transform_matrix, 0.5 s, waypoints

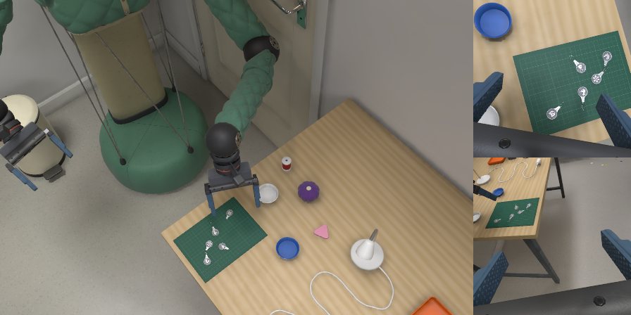R 640 -347 255, 79 33 -51, 37 -93 -3, 110. L 911 37 114, 44 -15 -88, -31 -95 1, 110. Camera 1488 -156 1347, -49 19 -85, 47 88 -8
right matrix: 0.484 0.370 0.793 0.640 0.170 -0.929 0.330 -0.347 0.858 -0.025 -0.513 0.255; gripper: 0.110
left matrix: 0.842 -0.310 0.442 0.911 -0.272 -0.951 -0.150 0.037 0.467 0.006 -0.884 0.114; gripper: 0.110

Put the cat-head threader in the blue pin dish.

right matrix: 0.483 0.370 0.793 0.640 0.170 -0.929 0.329 -0.346 0.859 -0.024 -0.512 0.256
left matrix: 0.870 -0.309 0.384 0.920 -0.282 -0.951 -0.126 0.011 0.404 0.002 -0.915 0.097
